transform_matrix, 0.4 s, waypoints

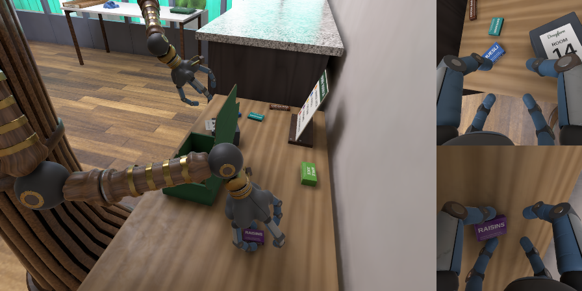R 709 -311 832, 43 -7 -90, 51 -80 31, 72, tips 0 -46 178, 46 0 178, 0 45 178, -46 0 178. L 538 322 958, 63 12 -77, 38 -91 17, 89, tips 0 54 179, 54 0 179, 0 -55 179, -54 0 179. Base. Camera 538 -733 1465, 6 80 -60, 100 -4 3
right matrix: 0.744 0.510 0.432 0.709 0.593 -0.802 -0.074 -0.311 0.309 0.312 -0.899 0.832; gripper: 0.072; thumb: 0.000 -0.046 0.178; index: 0.046 0.000 0.178; middle: 0.000 0.045 0.178; ring: -0.046 0.000 0.178
left matrix: 0.677 0.383 0.628 0.538 0.403 -0.908 0.120 0.322 0.616 0.172 -0.769 0.958; gripper: 0.089; thumb: 0.000 0.054 0.179; index: 0.054 0.000 0.179; middle: 0.000 -0.055 0.179; ring: -0.054 0.000 0.179
base: 0.000 0.000 0.000

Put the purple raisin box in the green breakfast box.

right matrix: 0.744 0.509 0.433 0.706 0.593 -0.802 -0.076 -0.311 0.308 0.314 -0.898 0.827; gripper: 0.054; thumb: 0.000 -0.042 0.179; index: 0.035 0.000 0.178; middle: 0.000 0.034 0.179; ring: -0.041 0.000 0.178
left matrix: 0.677 0.383 0.629 0.538 0.402 -0.908 0.120 0.322 0.616 0.172 -0.768 0.958
